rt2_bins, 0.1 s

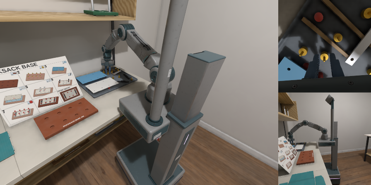R 704 43 32, 0 0 -100, -57 -82 0, 22. Base. Camera -375 513 593, 64 -53 -56, -59 -80 8

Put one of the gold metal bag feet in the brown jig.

0 128 128 128 128 128 128 254 128 128 128
